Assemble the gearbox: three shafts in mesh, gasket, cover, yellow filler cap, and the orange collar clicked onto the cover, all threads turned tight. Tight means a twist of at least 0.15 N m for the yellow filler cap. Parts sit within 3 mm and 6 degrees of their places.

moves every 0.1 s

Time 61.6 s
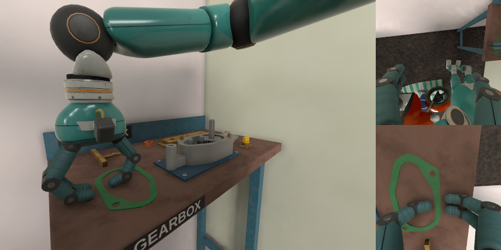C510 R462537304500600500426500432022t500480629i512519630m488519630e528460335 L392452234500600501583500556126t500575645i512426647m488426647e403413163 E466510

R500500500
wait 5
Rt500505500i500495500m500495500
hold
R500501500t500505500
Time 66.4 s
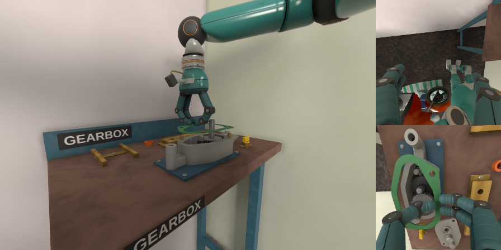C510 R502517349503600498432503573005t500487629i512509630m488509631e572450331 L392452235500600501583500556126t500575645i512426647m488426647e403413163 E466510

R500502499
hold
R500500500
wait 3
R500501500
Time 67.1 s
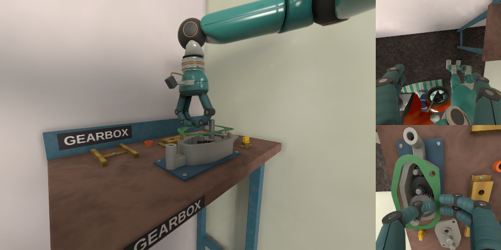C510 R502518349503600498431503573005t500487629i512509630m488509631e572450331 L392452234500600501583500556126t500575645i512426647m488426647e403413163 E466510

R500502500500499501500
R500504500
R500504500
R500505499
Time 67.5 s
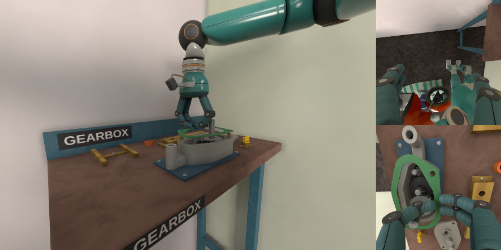C510 R502519349502600498431502572005t500487629i512509630m488509631e573450331 L392452234500600501583500556126t500575645i512426647m488426647e403413163 E466510

R500505499
R500505500
R500505500
R500505500
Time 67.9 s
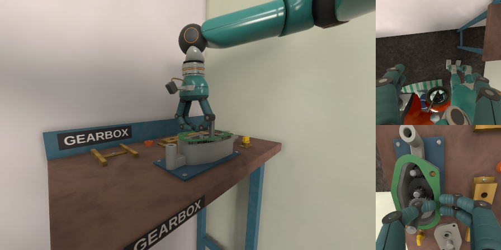C510 R502521349502600498431502572005t500487629i512509630m488509631e573451331 L392452234500600501583500556126t500575645i512426647m488426647e403413163 E466510

R500505500
R500505500
R500505500
R500504500
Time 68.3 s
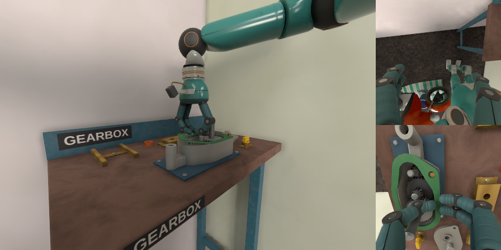C510 R502523349502600498431502572005t500487629i512509630m488509631e572452332 L392452234500600501583500556126t500575645i512426647m488426647e403413163 E466510

hold
hold
hold
R500500500500500501500t500502499i500499500m500498499
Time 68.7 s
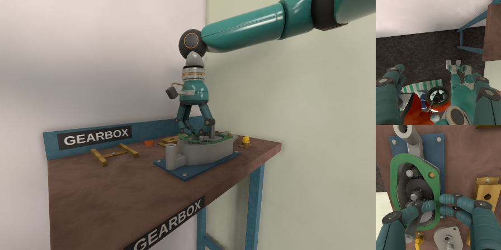C510 R502524349502600498431502572005t500487629i512509630m488509631e572452332 L392452234500600501583500556126t500575645i512426647m488426647e403413163 E466510

R500500500501500502500t500500499i500499500m500499500
Rt500498500i500502500m500502500
Rt500497500i500503500m500503500
Rt500495500i500505500m500505500
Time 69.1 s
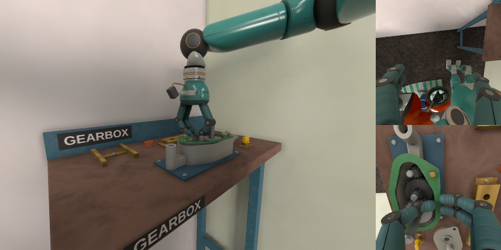C510 R502524349500600499431501572008t500486629i512511630m488510631e573452331 L392452234500600501583500556126t500575645i512426647m488426647e403413163 E466510

R500499500i500506500m500506500
R500494500t500498500e499495499
R500488500e501493498
R500481500e503492497
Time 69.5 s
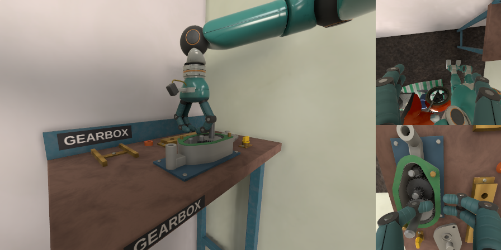C510 R502521349500600499431501572017t500482629i512516630m488516631e574450331 L392452234500600501583500556126t500575645i512426647m488426647e403413163 E466510

R500475500
R500472501
R500472501
R500478500
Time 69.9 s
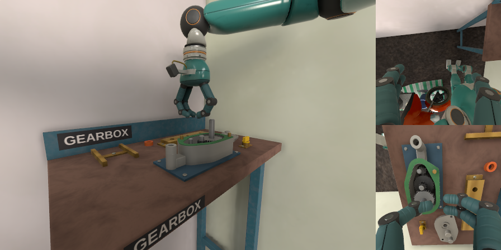C510 R502510349500600499431500572017t500482629i512516630m488516631e574447330 L392452234500600501583500556126t500575645i512426647m488426647e403413163 E466510

R500484500
R500492500
hold
R500500500
hold
Rt500500501i500500501m500501500
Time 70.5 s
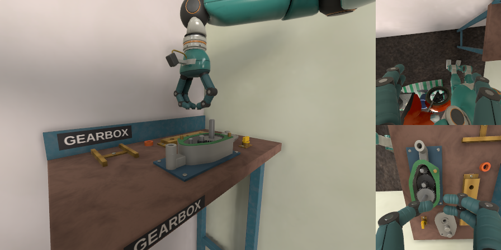C510 R503506349500600499431501572017t500482629i512516630m488516631e574446329 L392452234500600501583500556126t500575645i512426647m488426647e403413163 E466510

Rt500494507i500507507m500507506
Rt500477516i500524516m500524516
Rt500458517i500544517m500544517
Rt500453510i500549509m500549509
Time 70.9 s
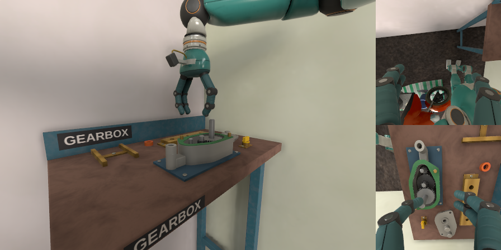C510 R502506349500600499431501572059t500462645i512538646m488538646e574446329 L392452234500600501583500556126t500575645i512426647m488426647e403413163 E466510

Rt500465502
Rt500480497i500518497m500518497
hold
hold
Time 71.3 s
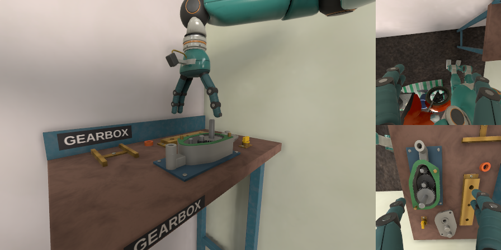C510 R502506349500600499431501572126t500426646i512573647m488573647e574446329 L392452234500600501583500556126t500575645i512426647m488426647e403413163 E466510

R500496500500485500500t500504500i500497500m500496500
R500493500500469500500t500512500i500488500m500488500
R500490499500459500500t500512500m500488500e500497499
R500489499500454500500t500510499i500490499m500489499e499496499
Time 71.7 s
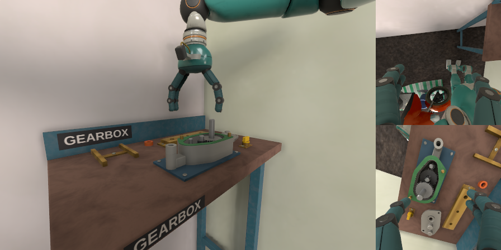C510 R502502349500600500406500533108t500437646i512562647m488562647e574446329 L392452235500600501583500556126t500575645i512426647m488426647e403413163 E466510

R501488499500451499500t500507499i500490499m500490499e500497499
R501489498500451499500t500505500i500496500m500495500
R501490496500451500500t500505500i500495500m500496500
R502491494500451500500t500497501m500497501
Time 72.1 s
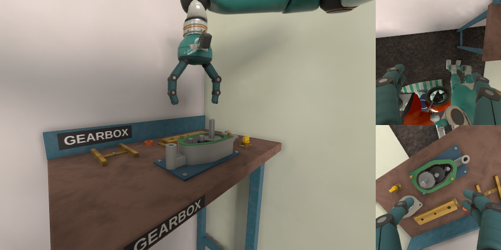C510 R503498347500600500408500461095t500443646i512555647m488554646e575445329 L392452235500600501583500556126t500575645i512426647m488426647e403413163 E466510

R504493492500451499500t500500501i500493501m500493501
R504496491500451499500t500503500i500498500m500499500e505499498
R503501490499451500500t500503500i500499500m500499500e505497497
R503504490499450500500t500506500i500497500m500498500e505501498
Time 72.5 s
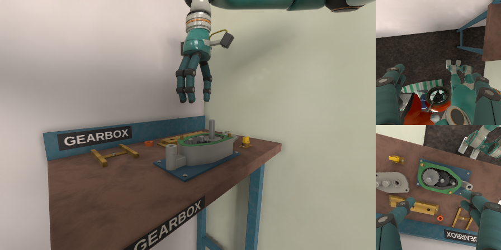C510 R505497343500600500457500410090t500444646i512552647m488551647e577445328 L392452234500600501583500556126t500575645i512426647m488426647e403413163 E466510

R504506491500450499500t500500499i500500499m500501500e505504499
R504506492500451499500t500501499i500501500m500502500e505503499
R503508492499451500500e505504499
R503509493499452500500e504504499
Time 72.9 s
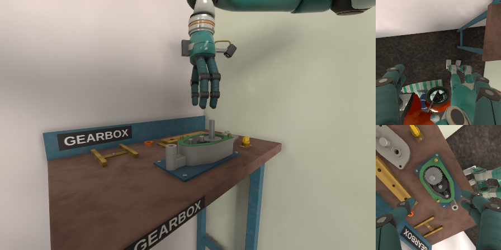C510 R506500340500600500520500402089t500446645i512552647m488552647e579447328 L392452234500600501583500556126t500575645i512426647m488426647e403414163 E466510

R502509495500455500500e503503499
R501507497500462500500
R501505498500477499500
hold
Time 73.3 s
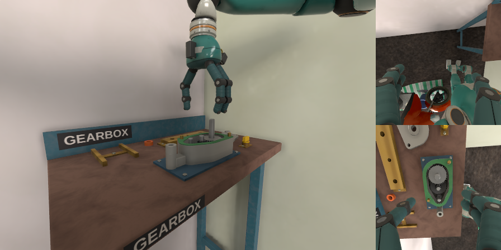C510 R507503338500600501568500427090t500446645i512553647m488553647e580447327 L392451235500600501583500556126t500575645i512426647m488426647e403413163 E466510

R500500500500499500500
hold
R500500500
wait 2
R503498506500508500500t500509500i500492500m500493500
R507496513500518500500t500513500i500488500m500489500
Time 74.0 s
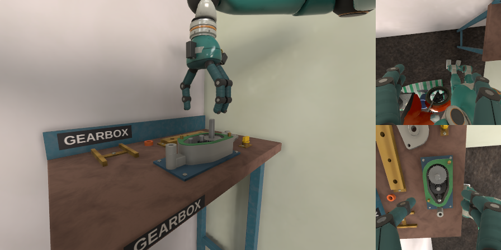C510 R507502339500600500565500424087t500447645i512552647m488552647e580448327 L392452234500600501583500556126t500575645i512426647m488426647e403413163 E466510

R512497522499531500500i500489500m500489500
R516499530499542500500i500488500m500489500
R518501535500547500500t500503500i500488500m500488500
R519503536500549500500t500503500i500489500m500488500e505498497
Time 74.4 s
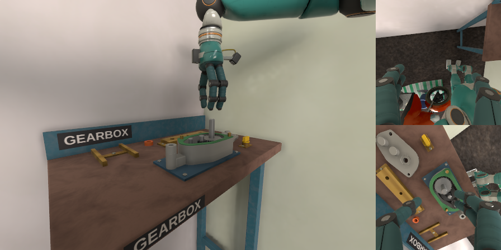C510 R513501351500600499514499401062t500458645i512537647m488538647e583448326 L392452235500600501583500556126t500575645i512426647m488426647e403413163 E466510

R519505535499549500500t500509500i500495500m500495500
R519506535500549500500t500510500i500496500m500495500
R519510534500549500500t500507499i500494499m500494499
R519511534500549500500t500502500i500498500m500497500
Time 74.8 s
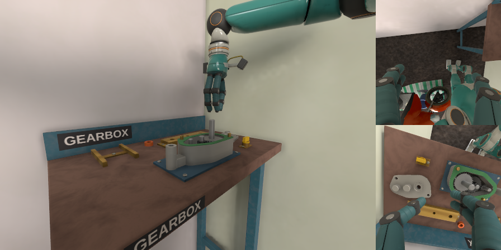C510 R521505366498600498443497418045t500468645i512530647m488530647e584449326 L392452234500600501583500556126t500575645i512426647m488426647e403414163 E466510

R519513533500549500500t500506499i500495499m500495499
R518515533501549500500t500515497i500490498m500489498
R517519531501549501500t500501500i500501500m500501500e496503503
R515523528501549501500
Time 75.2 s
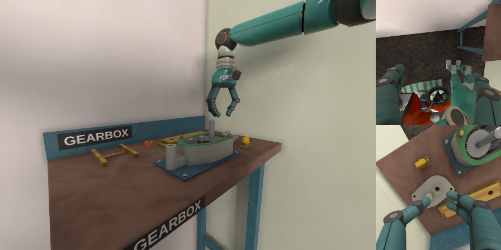C510 R529511381497600498403496477029t500477644i512523645m488523646e582452327 L392452234500600501583500556126t500575645i512426647m488426647e403414163 E466510

R512527523501548501500t500493502
R510531517501545501500
R506527510501537501500
R503519504501526500500
